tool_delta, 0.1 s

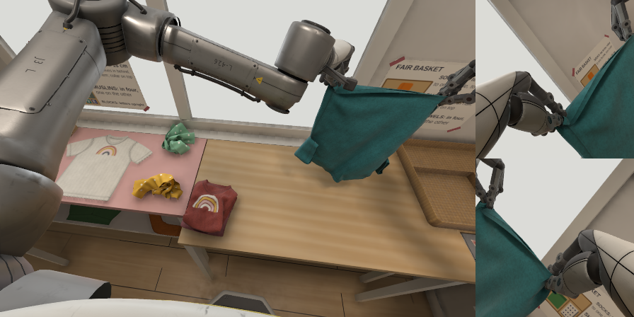R 487 303 420, -10 91 41, -22 -42 88, 0, tips 18 45 135, 27 54 136, 6 53 136, -11 51 132. L 242 304 486, 27 91 32, -59 42 -69, 0, tips 19 -53 133, 29 -61 138, 3 -48 132, -11 -49 131. Base. Head 9 52. Camera 1606, 0 79 62, 100 0 0

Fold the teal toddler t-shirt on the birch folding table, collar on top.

R507509503500500500500t506544474i491474487m500485491 L489499499500500500500t504464477i489533484m502507495r500498501 B494492499
